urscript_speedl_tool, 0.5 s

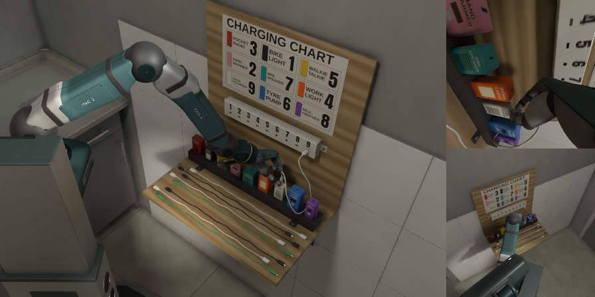R 179 1019 974, 54 74 -40, 63 -3 78, 2, tips 16 34 124, 16 58 126, 7 44 65. Base. Camera 1989, 0 67 74, 100 0 0

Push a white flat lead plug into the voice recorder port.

speedl(in_tool([-0.012, 0.001, -0.013, 0.00, 0.00, 0.00]), a=5)
rq_move(255)
set_thumb([-0.001, -0.002, 0.002])
set_index([0.000, 0.003, 0.001])
set_middle([-0.002, 0.000, 0.006])
set_base([0.000, 0.000, 0.000])
